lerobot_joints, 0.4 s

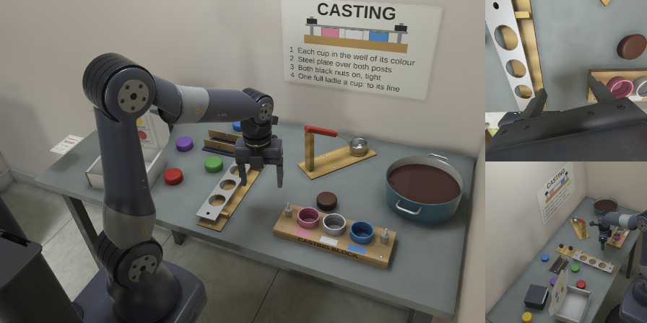R joints 24 19 97 -1 64 -38, 402 -156 92, -2 -1 -100, 25 -97 1, 82. Torso joints 402. Base. Camera -336 -528 824, 68 39 -62, 42 -90 -10
{"j1.pos": 23.9, "j2.pos": 19.0, "j3.pos": 97.3, "j4.pos": -1.1, "j5.pos": 64.3, "j6.pos": -38.2, "grip.pos": 74, "t1.pos": 401.7, "forward.pos": 0.0, "left.pos": 0.0, "turn_left.pos": 0.0}

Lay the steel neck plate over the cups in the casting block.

{"j1.pos": 10.2, "j2.pos": 17.7, "j3.pos": 100.9, "j4.pos": 0.2, "j5.pos": 61.1, "j6.pos": -13.1, "grip.pos": 74, "t1.pos": 401.7, "forward.pos": 0.1, "left.pos": 0.0, "turn_left.pos": 0.0}
